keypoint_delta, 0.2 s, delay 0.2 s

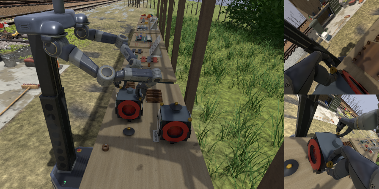R 19 629 1084, 0 100 1, -64 -1 77, 18, tips 15 29 124, 24 63 125, 6 61 125, -10 40 63, -21 39 57. L -134 628 1244, 0 100 0, 95 0 -31, 27, tips 16 -26 124, 24 -68 125, 6 -68 125, -10 -43 56, -22 -42 51. Base. Camera 841, 2 48 87, 100 -5 0

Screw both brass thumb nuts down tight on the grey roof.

R500501500487500509513500491t503520494i498490497m500491497r500500495l500501496 L500500502505501526495501470t499502500i500499500m500499500r500503508l501502507 B500500500
